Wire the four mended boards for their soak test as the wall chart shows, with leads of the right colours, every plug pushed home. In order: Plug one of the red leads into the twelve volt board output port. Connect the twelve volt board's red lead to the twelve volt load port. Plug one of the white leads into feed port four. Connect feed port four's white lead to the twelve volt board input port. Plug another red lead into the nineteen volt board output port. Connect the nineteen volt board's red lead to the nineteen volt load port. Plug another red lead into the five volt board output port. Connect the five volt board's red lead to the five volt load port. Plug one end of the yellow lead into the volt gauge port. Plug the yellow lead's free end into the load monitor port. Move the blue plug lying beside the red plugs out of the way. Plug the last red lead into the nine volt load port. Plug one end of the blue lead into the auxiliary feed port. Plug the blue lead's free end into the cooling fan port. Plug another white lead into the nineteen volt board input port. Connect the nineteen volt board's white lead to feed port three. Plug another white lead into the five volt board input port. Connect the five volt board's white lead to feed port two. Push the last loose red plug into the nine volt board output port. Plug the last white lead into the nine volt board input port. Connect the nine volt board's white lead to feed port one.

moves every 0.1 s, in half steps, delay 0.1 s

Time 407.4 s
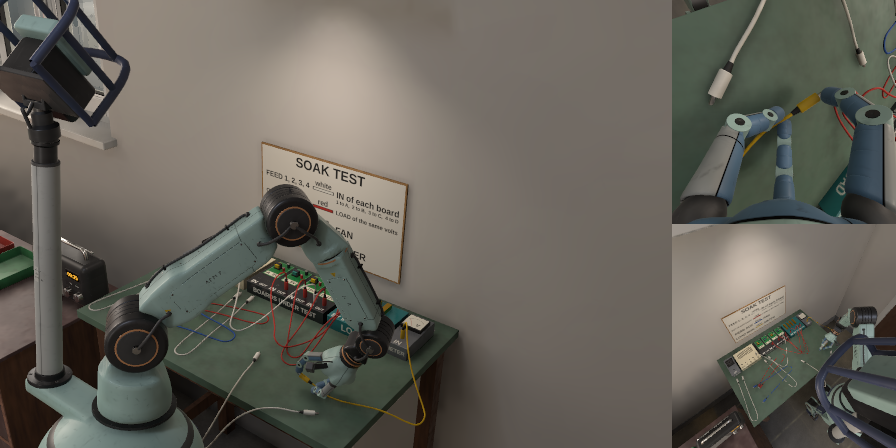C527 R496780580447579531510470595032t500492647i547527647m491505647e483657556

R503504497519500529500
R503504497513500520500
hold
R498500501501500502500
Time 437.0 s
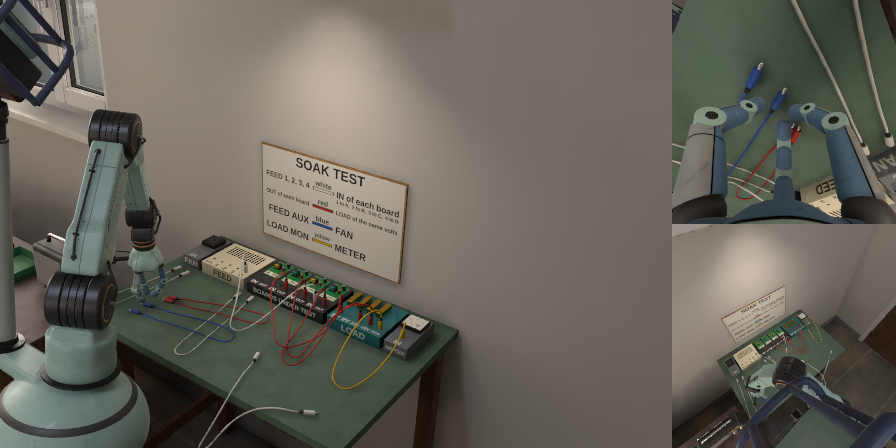C527 R376775670499600500533500595023t500468647i512507646m489506646e381641622

R500494500
hold
hold
R500500500t500511500i507503499m495503500
Ri509504501
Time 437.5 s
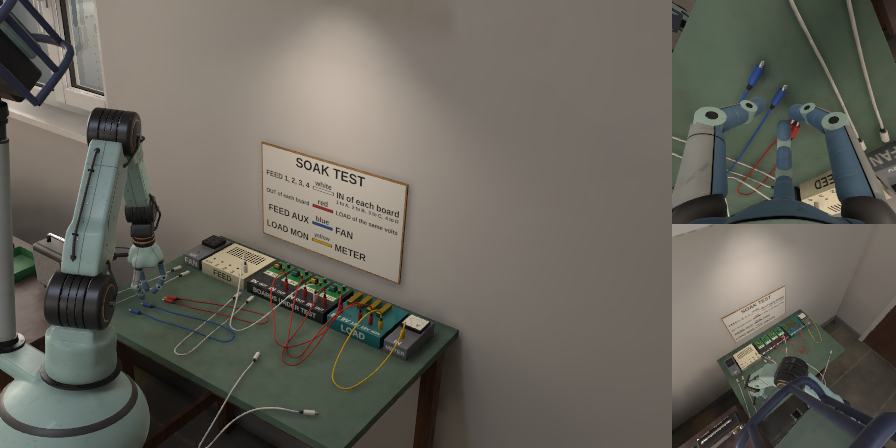C527 R376773670499600500533500595023t500468647i512507646m489507646e381639621

Ri509505501
Ri511506502
Ri511506501
Ri511506501
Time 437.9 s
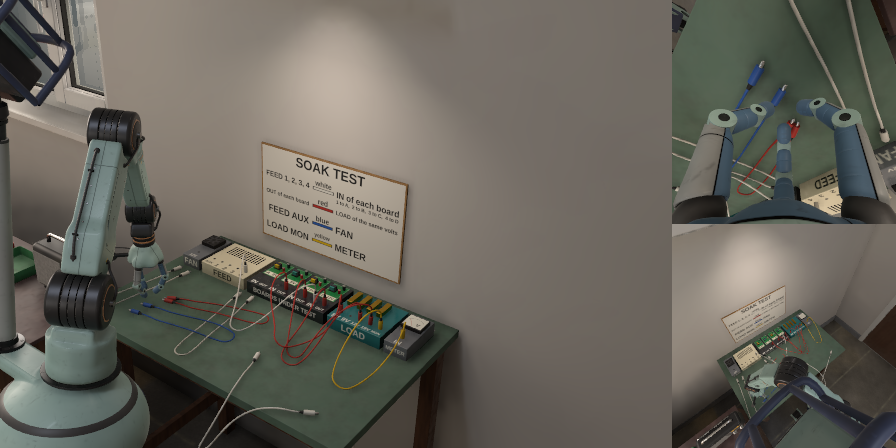C527 R376773670499600500533500595029t500479647i524513647m484509646e381639621

Ri511507500
Ri511507500
Ri511507499
Ri511506499
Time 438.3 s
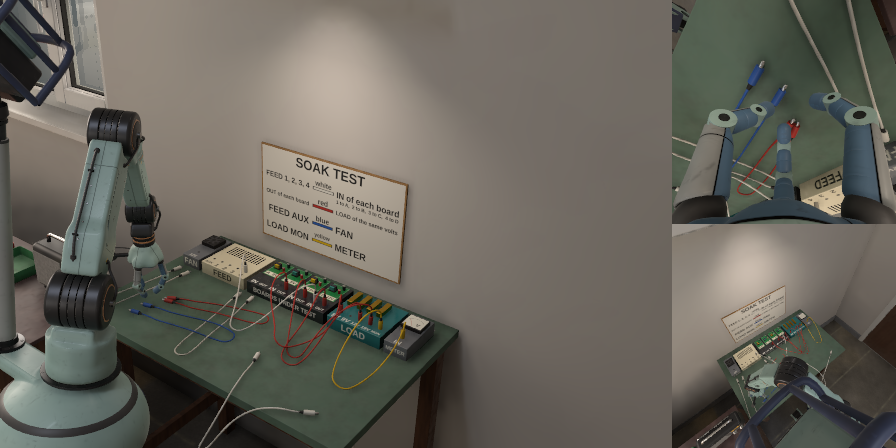C527 R376773670499600500533500595039t500479647i537521648m484509647e381639621

Ri508505499
hold
R500494500500498500500
R500466500500488500500
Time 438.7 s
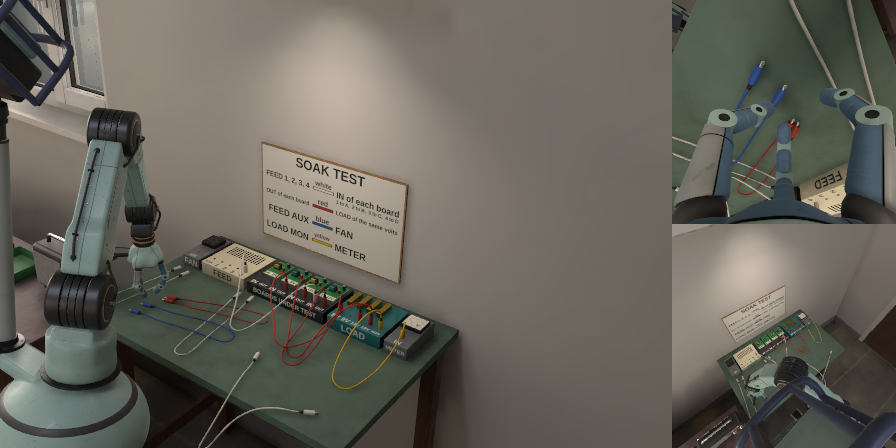C527 R376773670499600500532500595046t500479647i546527647m484509647e381639621

R500432500499478498500
R504410500501472497500i501500500
R513404501500468500500
R542418502500474500500
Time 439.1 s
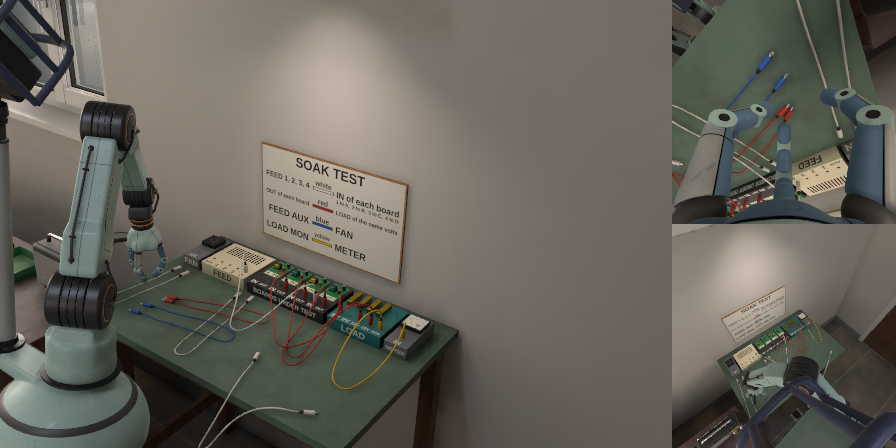C527 R376758670500600501515499599047t500479647i547527647m484509646e380633612

R571448504499482498500
R583496506497484499500
R579540505497484499500
R552576504499478498500
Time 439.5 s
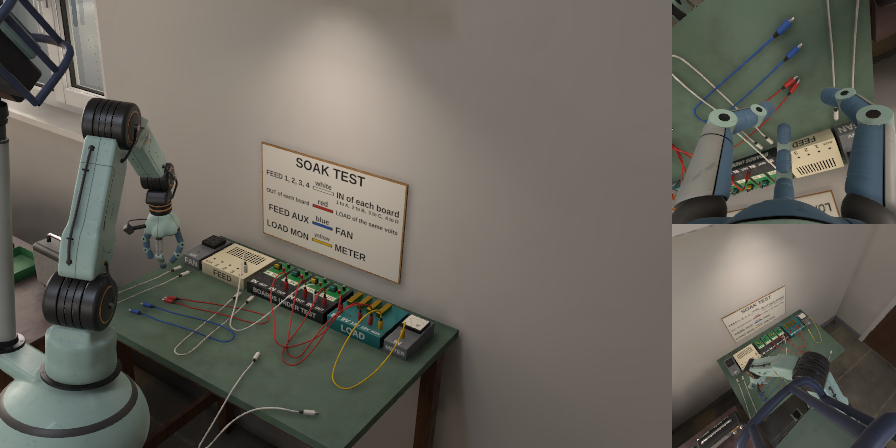C527 R391751671500600500500500600047t500479647i547527647m484509646e385629606

R522592501501474497500
R506590499501482497500
R500574500
R499544498
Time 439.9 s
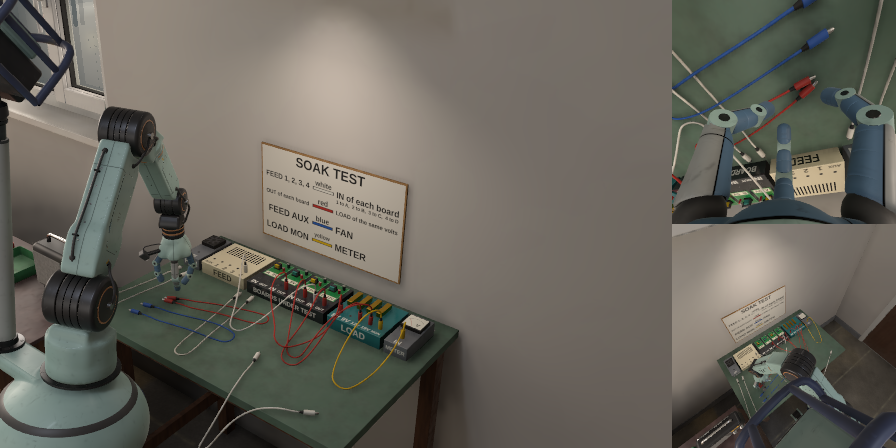C527 R396769671501600500486500599047t500479647i547527647m484509647e389638617

hold
hold
hold
R497520499
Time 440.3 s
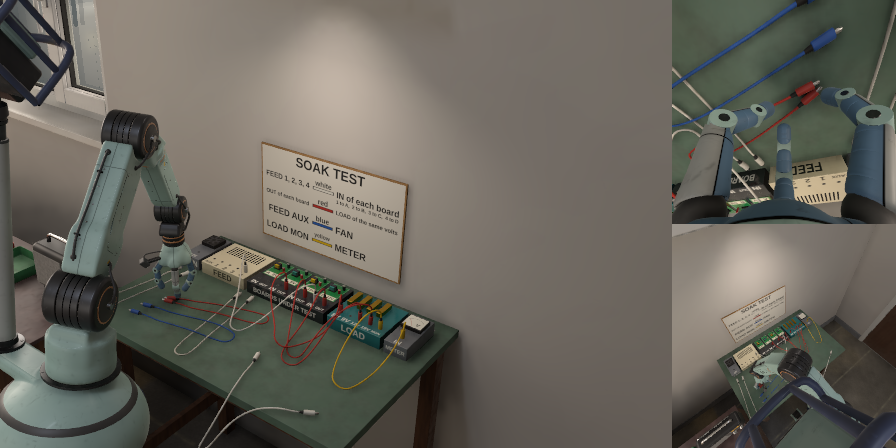C527 R396773671501600500486500599047t500479647i547527647m484509647e389640620

R496538495498502501500
R498536496
R499526498
R500516500
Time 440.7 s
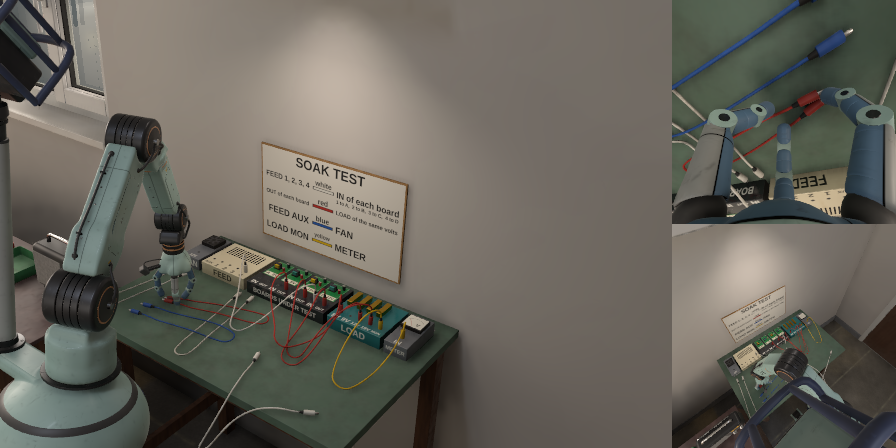C527 R396779670500600499487501599047t500479647i547527647m484509647e390644623

R498510501
R496508502
R496508502
hold
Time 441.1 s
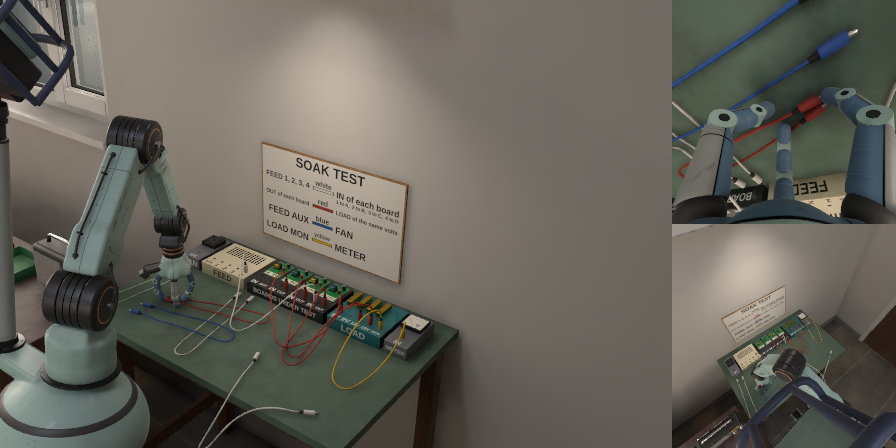C527 R395782671500600499487501599047t500479647i547527647m484509647e390645625

Ri500501500
hold
Ri499501500
hold
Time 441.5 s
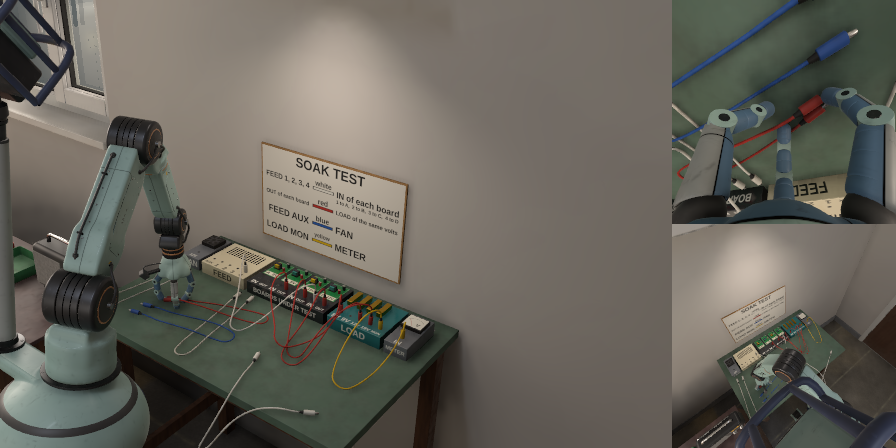C527 R395782671500600499487501599047t500479647i547528647m484509647e390646626

Rt500511500i499500500m507496500
Ri499499500
Rt500512499i500498501m507496500
Rm507496499
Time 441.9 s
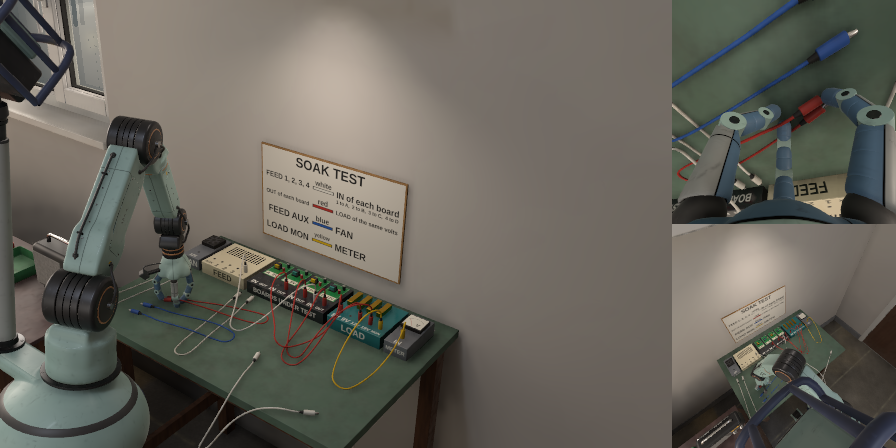C527 R395782671500600499487501599037t500488647i547528646m489506647e390646625

Rt500504499i500498501
Ri499499500
Ri498499499
Ri498500498
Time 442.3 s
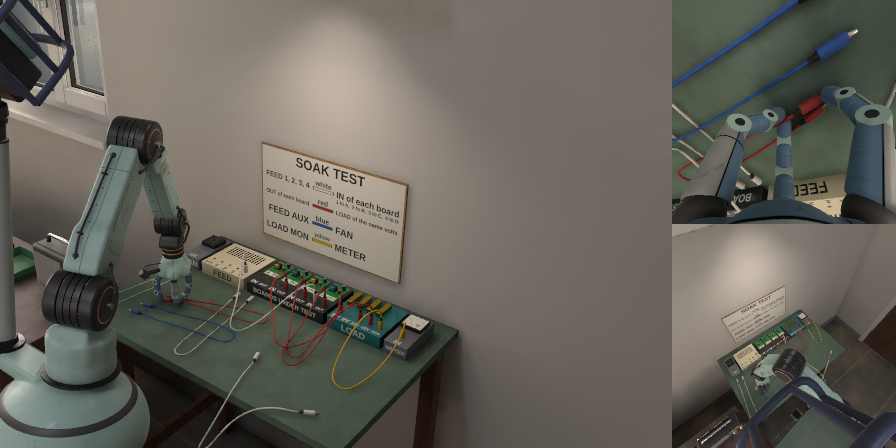C527 R395782671500600499487501599031t500493646i548526647m493504647e390646625

Ri497501498
Ri498502498
Ri498502500
Ri500502501
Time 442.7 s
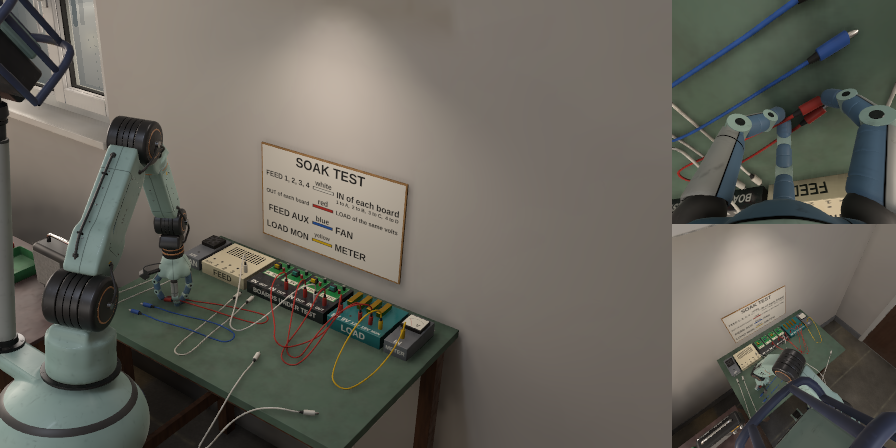C527 R395782671500600499487501599031t500493646i546528645m493504647e390646626

Ri499499503
Ri499496503
Ri501497501
Ri501497500
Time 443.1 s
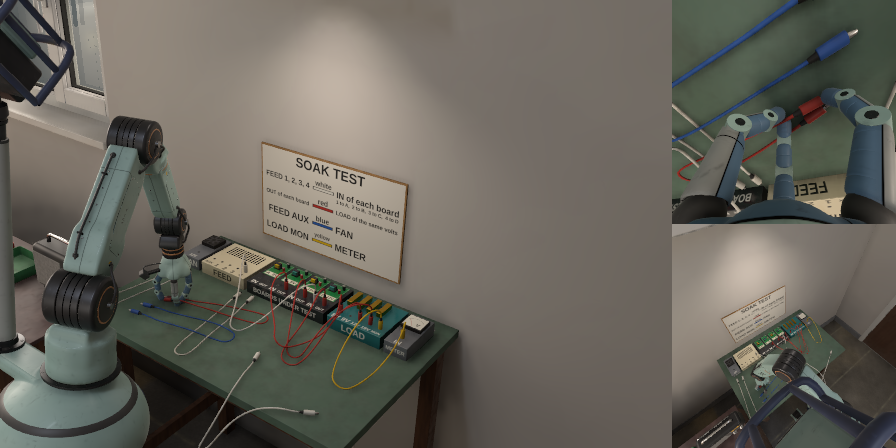C527 R395782671500600499487501599031t500493646i547527648m493504647e390646626

Ri501498499
R500500500503500507500i500499498
R503498497508500518500i499501498
R505496496512500528500i499502499
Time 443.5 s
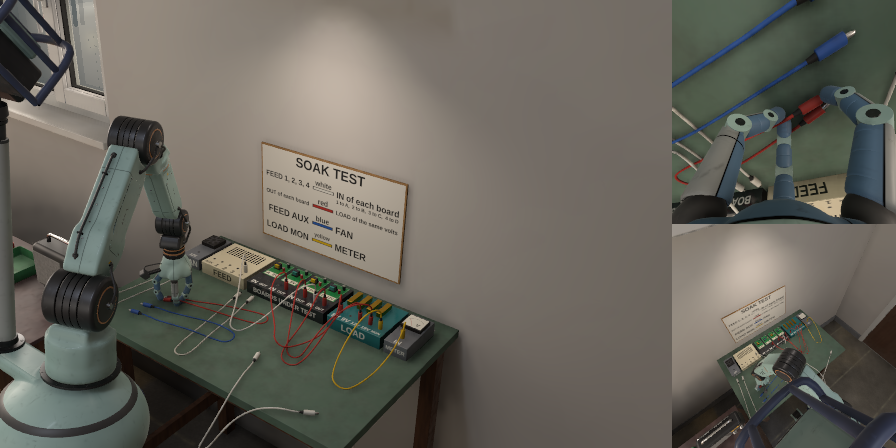C527 R395782671496600501487498599030t500493646i547525646m493504647e391646625

R507496497513500531500i500502500
R508496499513500531500i500501501
R506498499513498531500
R504498498513498531500
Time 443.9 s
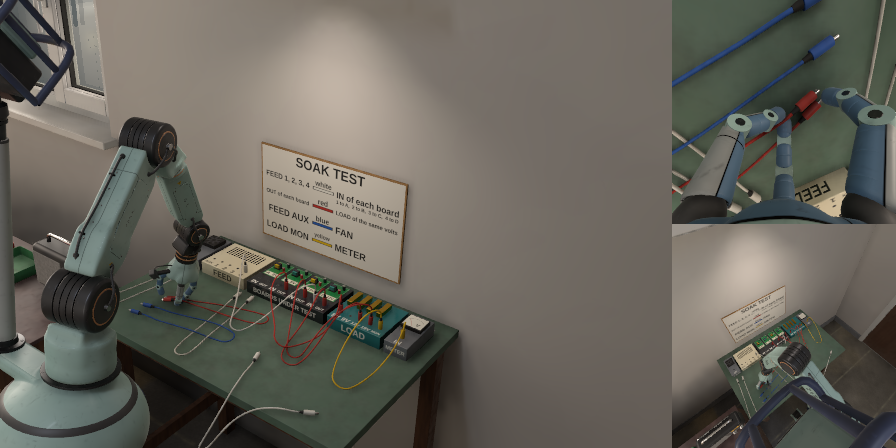C527 R395781670474596511489486598031t500493646i547527646m493504647e398645623

R504498498514500533500
R506498498514500533500
R506500498514500533500
R506500498512500534500
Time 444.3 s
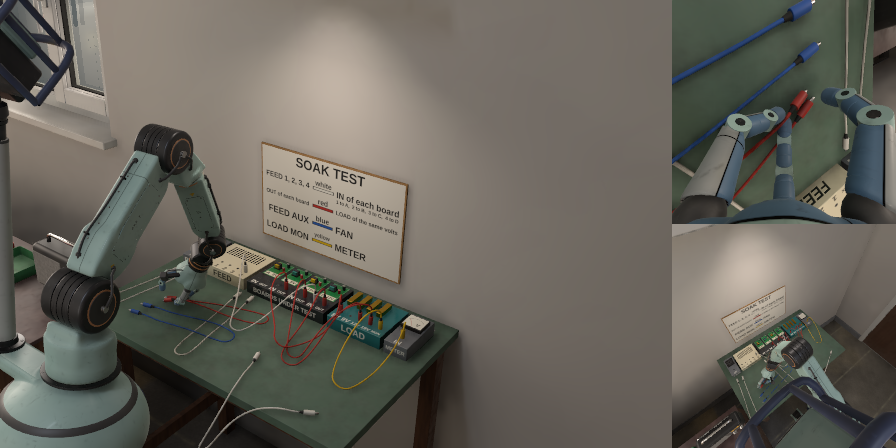C527 R396780670452585520494474596030t500493646i547527647m493504647e407649622

R506502499512500534500
R504504498513500531500
R504504498514500533500m501499499
R504502498510500524500
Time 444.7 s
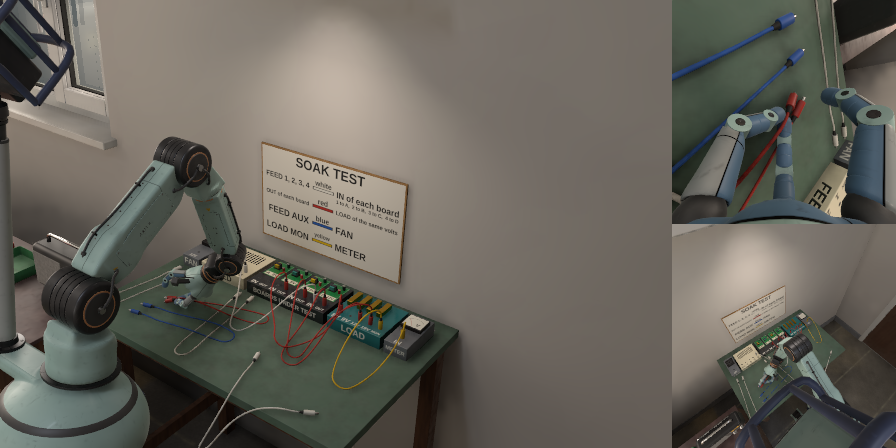C527 R396780670433568528501463593030t500493646i547527647m494504647e417657623

hold
hold
hold
hold
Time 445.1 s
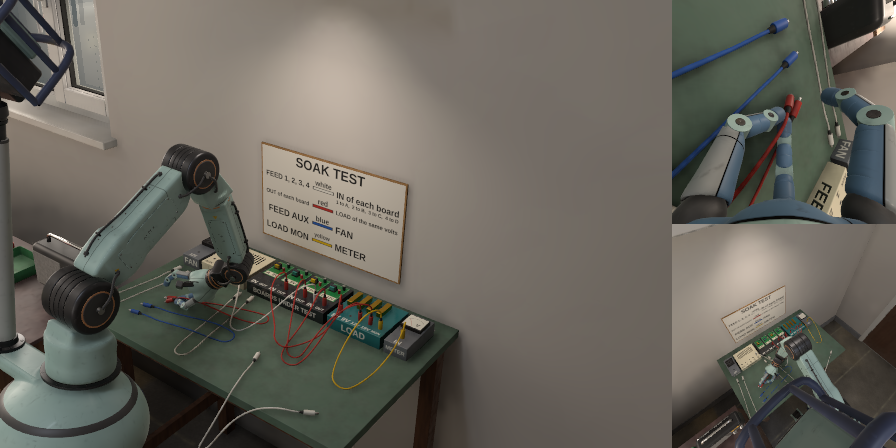C527 R396780670428562530504461592030t500493646i547527647m494504646e421661624

hold
hold
hold
hold
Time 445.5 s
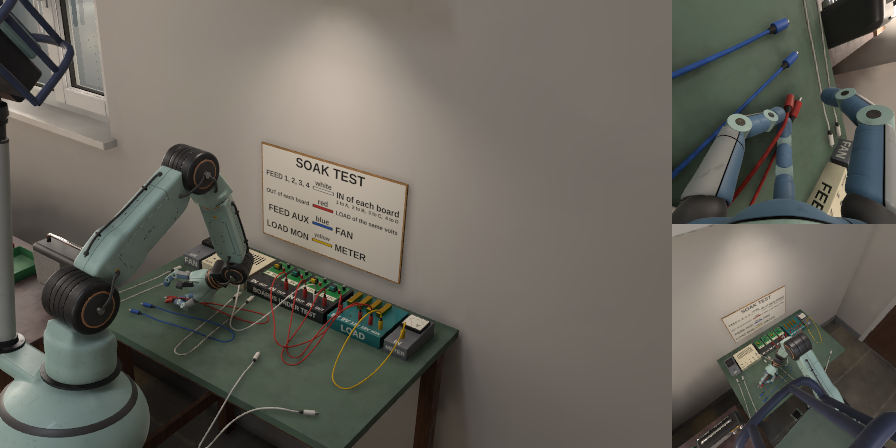C527 R396780670428562530504461592030t500493646i547527647m494504646e421661624

hold
hold
hold
hold
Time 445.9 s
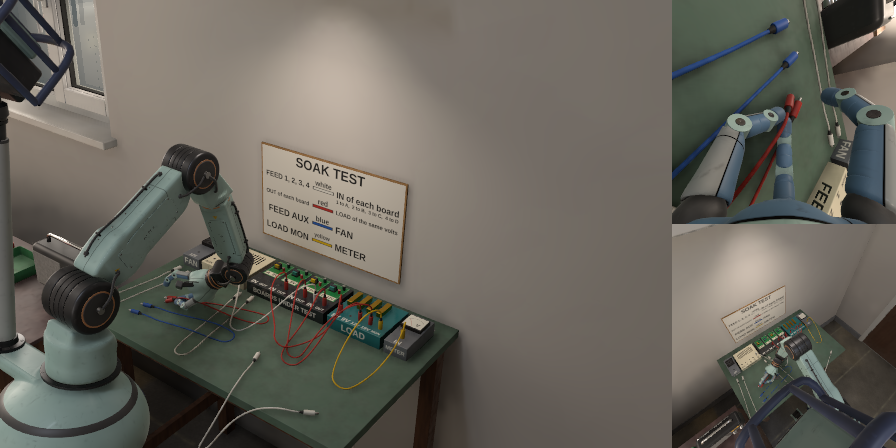C527 R396780670428562530504461592030t500493646i547527647m494504646e421661624

hold
hold
Ri487493500
Ri491495502
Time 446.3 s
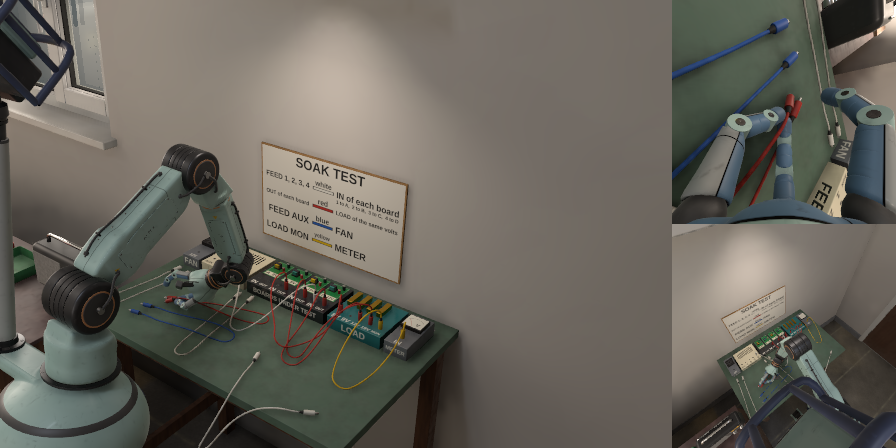C527 R396780670428562530504461592030t500493646i546527647m494504646e421661624

Ri494496503
Ri494496503
Ri493496502
Ri491495501
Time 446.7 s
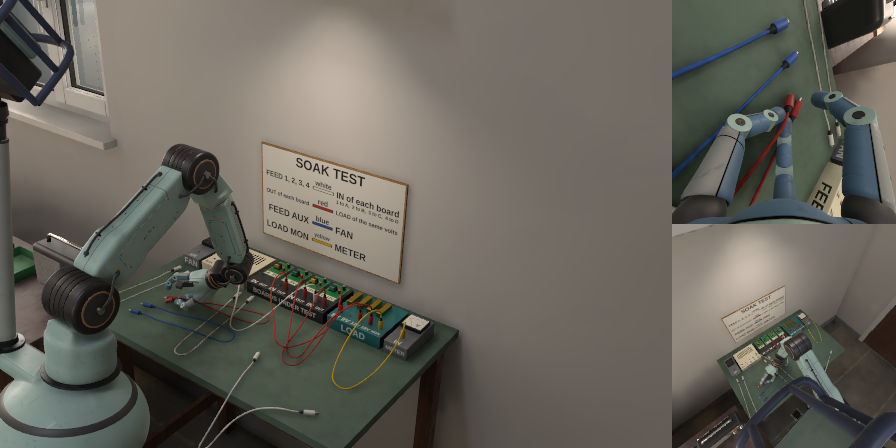C527 R396780670428562530504461592022t500493646i536521650m494504646e421661624

Ri490495500
Ri490494500
Ri490494499
Ri490494498
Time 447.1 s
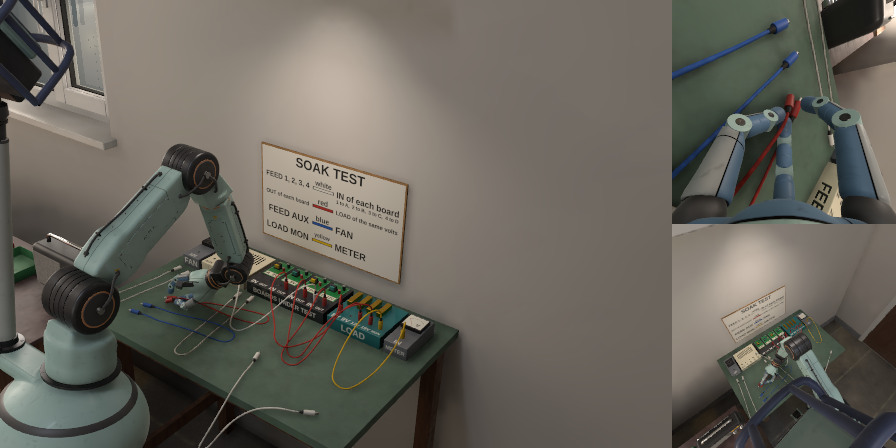C527 R396780670428562530504461592013t500493646i525515650m494504646e421661624

Ri489494498
Ri490494498
Ri490494497
R500498500i491495497
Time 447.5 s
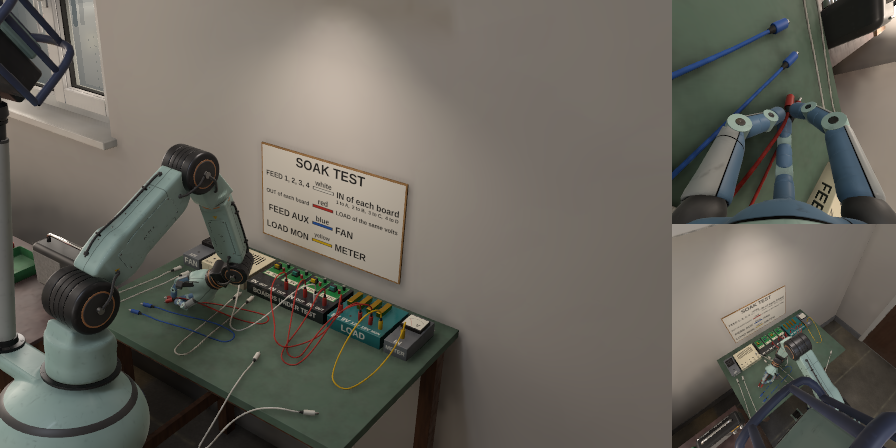C527 R396780670428562530504461592004t500493646i513507648m494504646e421661624

R499496498i492495497
R499496498i489493495
R502492499498500501500i488493494
R508472499480508498500i487493492
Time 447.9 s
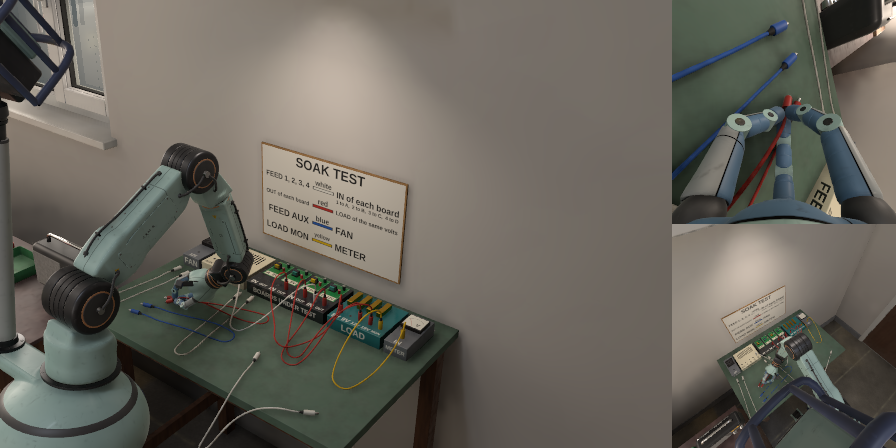C527 R396779670428562530505461592002t500492647i509505647m493504647e421661624

R515446496461518495500i486493492
R518426492450528489500
R524414490445538484500i485494491
R528412488448544481500
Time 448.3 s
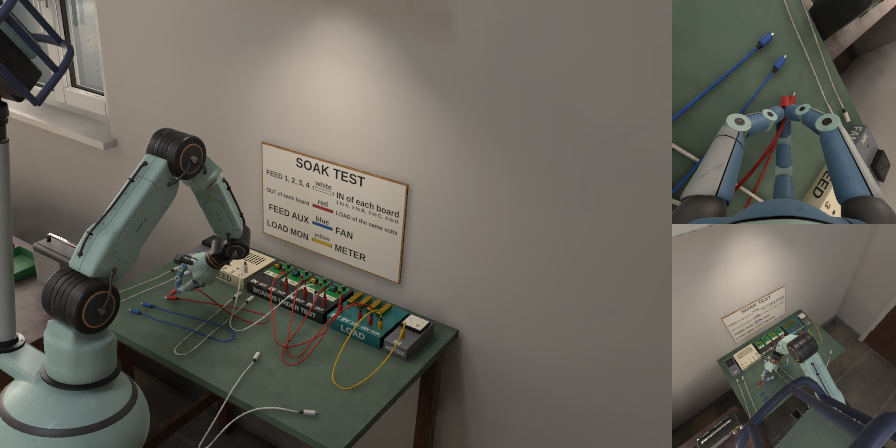C527 R400767668436574521519489598002t500492647i509504647m493504647e415650618

R529414487451548477500i485495491
R531418487457552475500i484496491
R535422485465556474500
R537428484471558473500
